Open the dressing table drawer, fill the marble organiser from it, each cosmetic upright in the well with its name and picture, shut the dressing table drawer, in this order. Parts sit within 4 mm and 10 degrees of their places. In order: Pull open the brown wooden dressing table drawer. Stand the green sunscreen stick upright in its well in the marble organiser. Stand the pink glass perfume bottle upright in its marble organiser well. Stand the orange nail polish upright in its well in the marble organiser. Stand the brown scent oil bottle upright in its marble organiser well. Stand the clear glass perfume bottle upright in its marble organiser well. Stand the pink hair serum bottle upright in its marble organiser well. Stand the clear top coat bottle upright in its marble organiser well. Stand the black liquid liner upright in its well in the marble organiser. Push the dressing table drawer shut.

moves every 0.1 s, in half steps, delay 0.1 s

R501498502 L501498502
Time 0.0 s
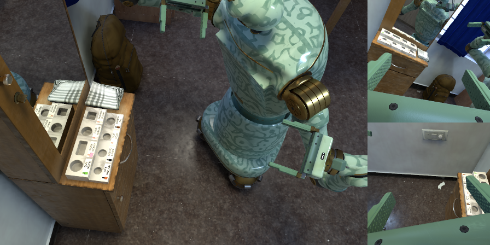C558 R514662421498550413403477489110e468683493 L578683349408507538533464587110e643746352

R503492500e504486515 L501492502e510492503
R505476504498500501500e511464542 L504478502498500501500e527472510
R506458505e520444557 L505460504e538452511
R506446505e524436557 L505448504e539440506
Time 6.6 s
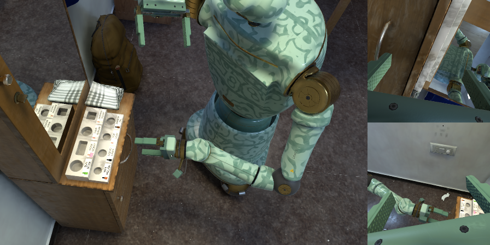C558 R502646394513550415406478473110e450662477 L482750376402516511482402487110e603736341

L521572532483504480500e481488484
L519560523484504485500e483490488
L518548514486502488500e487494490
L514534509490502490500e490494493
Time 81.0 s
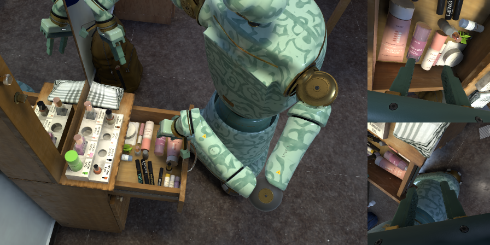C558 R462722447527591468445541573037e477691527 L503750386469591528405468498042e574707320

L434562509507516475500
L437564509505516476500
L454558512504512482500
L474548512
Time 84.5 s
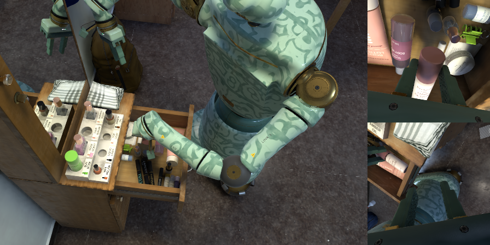C558 R462722447527591468445541573037e477691527 L489760393492594534401487512033e555707336

L482432493481516519500
L474444492477520522500
L473448490475522523500
L473450490475520523500
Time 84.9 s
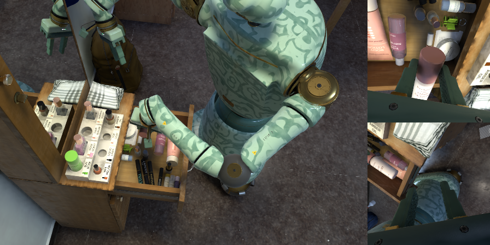C558 R462722447527591468445541573037e477691527 L486745392484596524405478523033e551698333

L473452490475520523500
L473452490475520523500
L473450490475520523500
L473450490477520522500
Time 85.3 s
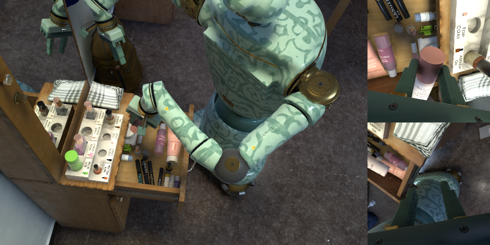C558 R462722447527591468445541573037e477691527 L480736390470595510415469542033e548691334

L471450491477520522500
L471448491475522523500
L472448493475522523500
L474448492476520525500
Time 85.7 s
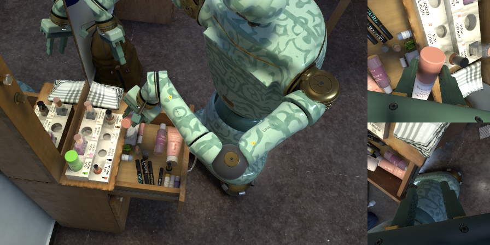C558 R462722447527591468445541573037e477691527 L474725388456590499428465560033e546685334

L472448493476520525500
L472448493475520523500
L472448493475520523500e497490500
L472450493475520523500
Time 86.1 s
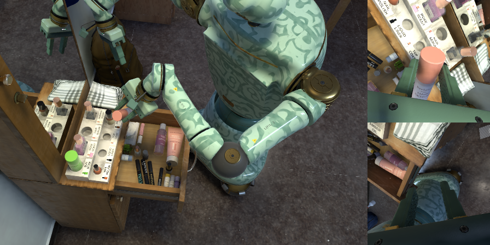C558 R462722447527591468445541573037e477691527 L468715386440580492444466576033e545681334

L471454494477520522500
L466462495477520522500
L462470496476520525500
L456480495476520525500
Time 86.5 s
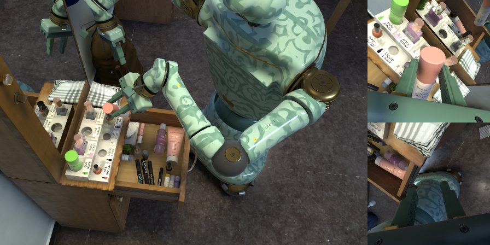C558 R462722447527591468445541573037e477691527 L461706385427567489461472588033e545679333

L453490497475522523500
L447502499475522523500
L443512500475520523500
L440520500475520523500
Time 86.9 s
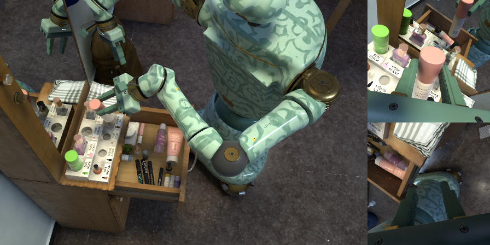C558 R462722447527591468445541573037e477691527 L451704384415552491479484596033e545680334

L441524501477520522500
L454530502481518519500
L471536501487512512500
L486526501495506506500
